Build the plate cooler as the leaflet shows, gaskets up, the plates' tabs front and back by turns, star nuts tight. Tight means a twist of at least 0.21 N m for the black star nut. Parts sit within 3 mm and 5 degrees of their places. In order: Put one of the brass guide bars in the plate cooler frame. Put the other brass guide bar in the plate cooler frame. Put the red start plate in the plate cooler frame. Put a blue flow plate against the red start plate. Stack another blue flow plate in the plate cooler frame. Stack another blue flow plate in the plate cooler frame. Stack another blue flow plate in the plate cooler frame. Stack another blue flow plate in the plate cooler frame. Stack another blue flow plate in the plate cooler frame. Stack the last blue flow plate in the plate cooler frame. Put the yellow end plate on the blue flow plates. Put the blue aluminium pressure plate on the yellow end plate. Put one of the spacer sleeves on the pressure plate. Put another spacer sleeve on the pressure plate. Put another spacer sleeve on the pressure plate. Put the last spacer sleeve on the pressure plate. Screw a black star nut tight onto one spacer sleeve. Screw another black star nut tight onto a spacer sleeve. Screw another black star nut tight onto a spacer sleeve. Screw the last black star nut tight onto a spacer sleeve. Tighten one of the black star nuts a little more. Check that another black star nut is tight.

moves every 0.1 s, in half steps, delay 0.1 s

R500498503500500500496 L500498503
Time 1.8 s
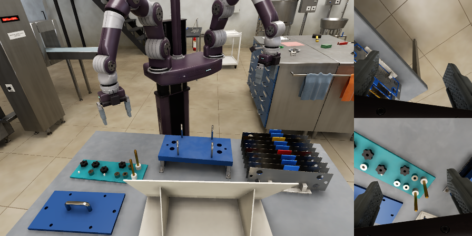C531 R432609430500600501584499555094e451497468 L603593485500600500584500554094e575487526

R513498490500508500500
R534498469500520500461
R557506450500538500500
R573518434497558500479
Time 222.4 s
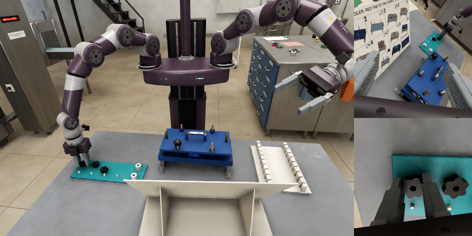C531 R387659416500600500600500506028e412544448 L578569385411541479466472590093e595511446

R501456501
R503460503
R501474501
hold
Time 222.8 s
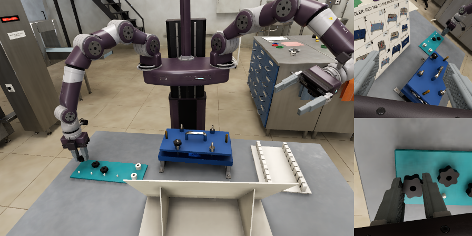C531 R387651416499600499600501506028e413537449 L578569385411541479466472590093e595511446

hold
hold
R510472504
R527446507500496500500
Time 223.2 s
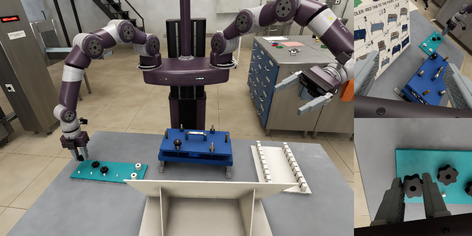C531 R387650416500600500600500506028e413536449 L578569385411541479466472590093e595511446

R558426511500486500500
R589424514501472499500
R609426517501450499500
R619432518501428499500
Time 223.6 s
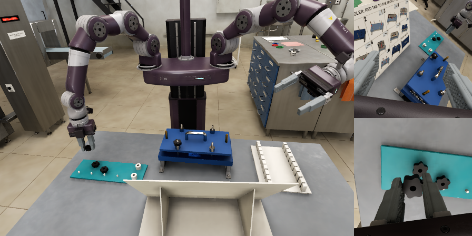C531 R400636418499600499598501520028e420521450 L578569385411541479466472590093e595511446

R621436518501412499500
R620438520503404497500
R620440520504394499500
R620442520503388500500
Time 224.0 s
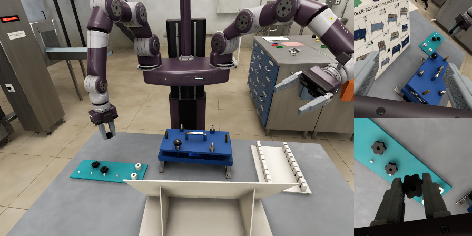C531 R422624421499600499574501568028e436505453 L578569385411541479466472590093e595511446

R623450520501384499500
R623458520501384499500
R620466520501382499500
R620474520501382499500
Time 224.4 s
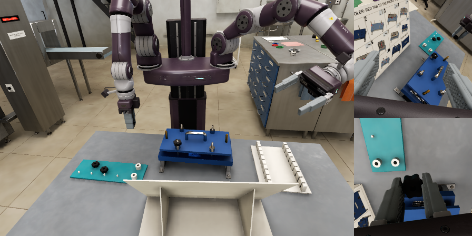C531 R446614425499600499502501600028e452495459 L578569385411541479466472590093e595511446

R623480520501382499500
R626486520501384499500
R628492520501384499500
R631498523503384497500
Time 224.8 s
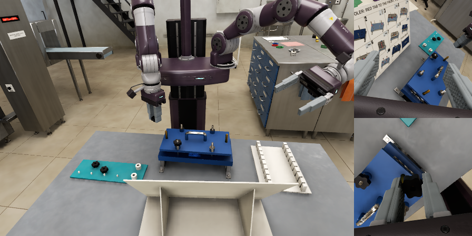C531 R475609429498600499421499561028e466491463 L578569385411541479466472590093e595511446

R634500523501390496500
R636500521500396497500
R634500523500406497500
R633500524501416499500
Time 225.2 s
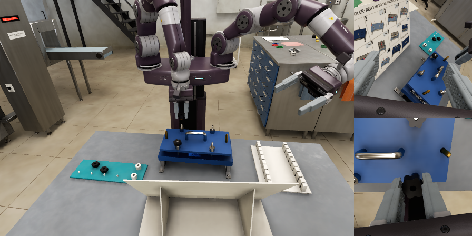C531 R499609432498600499400498498028e481493466 L578569385411541479466472590093e595511446

R630502521501436496500
R623506520501456496500
R593516515500476497500
R559526512
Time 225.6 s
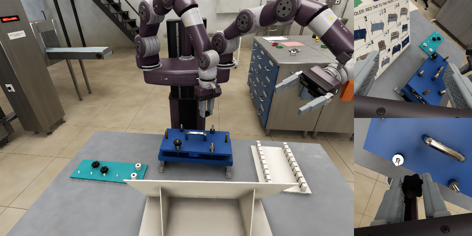C531 R528611436499600500413499451028e496497468 L578569385411541479466472590093e595511446

R527520507
R507508504
hold
hold
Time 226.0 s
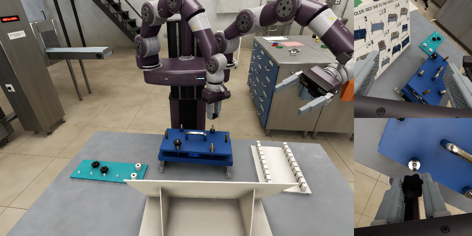C531 R533614437500600500414499449028e501502467 L578569385411541479466472590093e595511446

hold
hold
R499514496
R497528491
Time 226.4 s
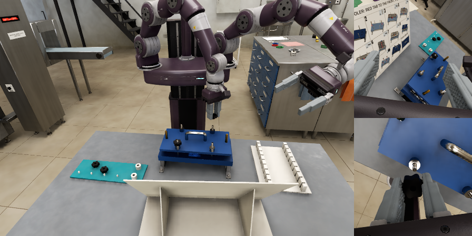C531 R533614437500600500414499449028e501502467 L578569385411541479466472590093e595511446

R496534493
R499532499
R499526501
R497520503
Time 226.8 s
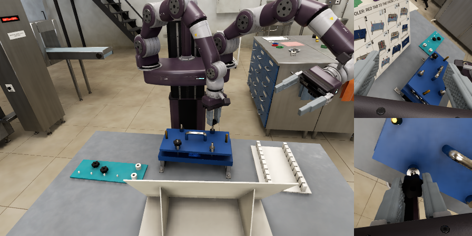C531 R533622436500600500414499449028e503506464 L578569385411541479466472590093e595511446

R497520503
R497524503
R497528503
R497532503
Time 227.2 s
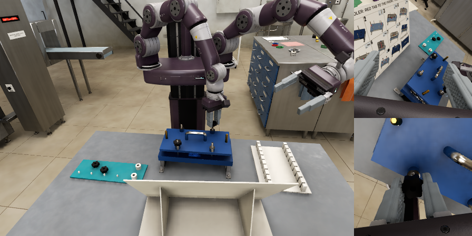C531 R533623435500600499414499449029e504508464 L578569386411541479466472590093e595511445

R500522500
R499506501
R500500503
hold
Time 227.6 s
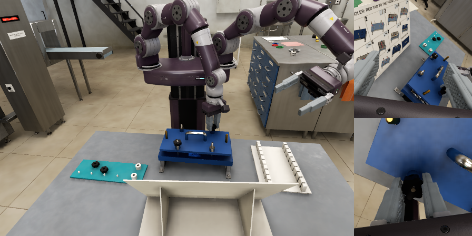C531 R533628436499600500414499449028e505512463 L578569385411541479466472590093e595511446

hold
hold
hold
R499496501500548497500
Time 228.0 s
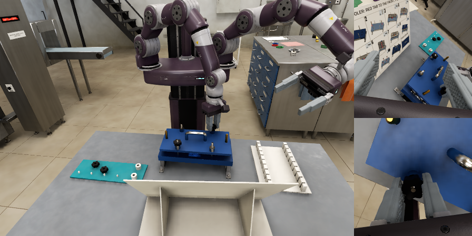C531 R533628436499600500414499449028e505512463 L578569385411541479466472590093e595511446

R499496501500598497500
R499498501501622499500
R499498501501624499500
R500498503500624500500
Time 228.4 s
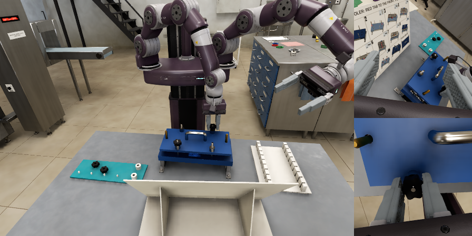C531 R533628436500600500400500502028e505512462 L578569385411541479466472590093e595511446

R500498503500624500500
R500498503501622499500
R501498501500622497500
R501498501500624497500
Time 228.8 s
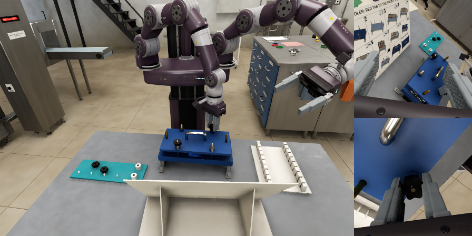C531 R533628436499600500438500579028e505512463 L578569385411541479466472590093e595511446

R501498501500624497500
R501498501500624497500
R501498501500622497500
R501498501500622497500
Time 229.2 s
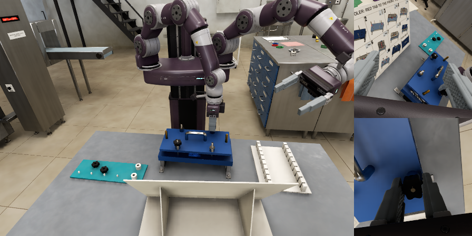C531 R533628436499600500533501594028e505512463 L578569385411541479466472590093e595511446

R501498501500624497500
R501498499500624497500
R501498499500622497500
R500498500500622497500
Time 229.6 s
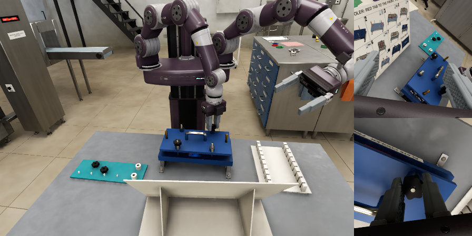C531 R533628436499600500594501534028e505512463 L578569385411541479466472590093e595511446

R500498500500624497500
R500498500500624497500
R500496500499624499500
R500496500499624499500
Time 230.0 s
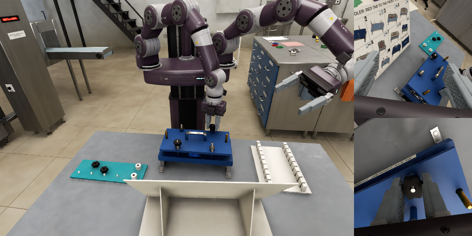C531 R533628436500600500586500449028e505512462 L578569385411541479466472590093e595511446

R500498500500622497500
R500498500500622497500
R500498500499624499500
R499498501500624500500
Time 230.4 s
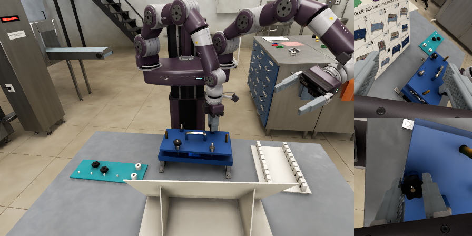C531 R533628436500600500515500401028e505512462 L578569385411541479466472590093e595511446

R499498501500614497500
R499498501499574499500
R499498501500530500500
hold
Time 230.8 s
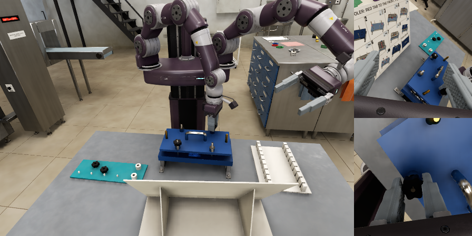C531 R533628436500600500451500413028e505512463 L578569385411541479466472590093e595511446

hold
R499498501499450499515
R499498501497402500511
R499500501499380501500
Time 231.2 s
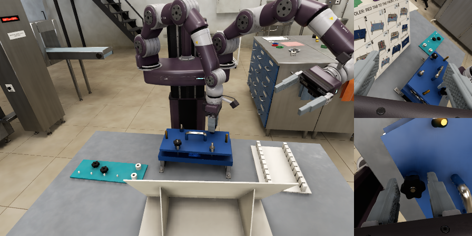C531 R533628436500600500471500404043e505512463 L578569385411541479466472590093e595511446

R497498503499380501500
R497498503500380500500
R497498503499378501500
R499500501499378501500
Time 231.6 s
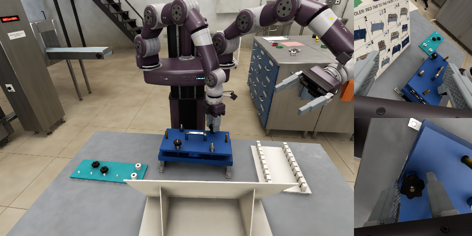C531 R533628436500600500554500416039e505511463 L578569385411541479466472590093e595511446

R500498503500378503500
R499498501500380503500
R497498503500378500500
R497498503500378500500
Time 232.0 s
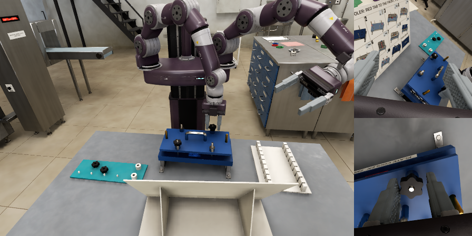C531 R533628436500600500599500487039e505512463 L578569385411541479466472590093e595511446

R497498503499378501500
R499498501499380501500
R499498501499380501500
R499498501499378501500
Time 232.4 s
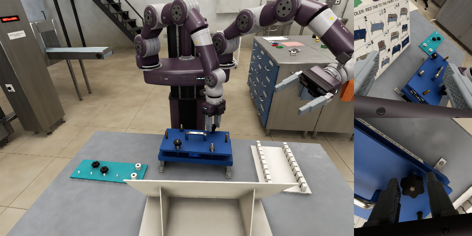C531 R533628436500600500580500560039e505512463 L578569385411541479466472590093e595511446

R497500503499378501500
R497500503499378501500
R497498503499380501500
R499498501499380501500
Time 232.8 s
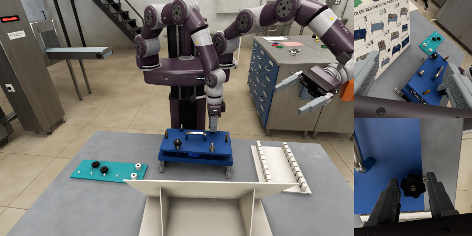C531 R533628436500600500495500600039e505512463 L578569385411541479466472590093e595511446

R499498501499378501500
R499498501499378501500
R497498503499378501500
R497498503499380501500
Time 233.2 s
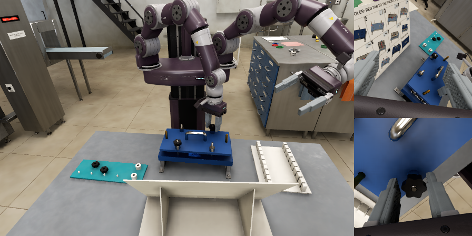C531 R533628436500600500420500560039e505512463 L578569385411541479466472590093e595511446

R499498501499396501461
R499498501500476500500
R499498501501562499500
R501498501500612497500
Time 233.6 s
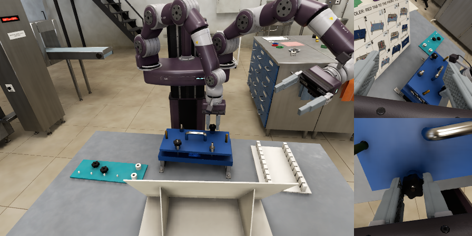C531 R533628436500600500402500522030e505512463 L578569385411541479466472590093e595511446

R501498501499622499500
R501498501500624497500
R500498500500624497500
R500498500500624497500
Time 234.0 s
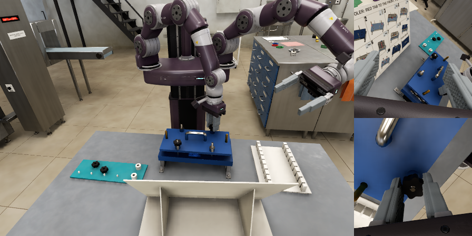C531 R533628436500600500453500588030e505512463 L578569385411541479466472590093e595511446

R500498500501622499500
R500498500501622499500
R500498500500622497500
R500498500500624497500
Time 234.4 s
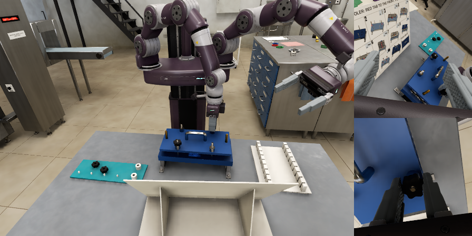C531 R533628436499600500537500593030e505512462 L578569385411541479466472590093e595511446

R500498500500624497500
R501498501500622497500
R501498501500622497500
R501496501500622497500
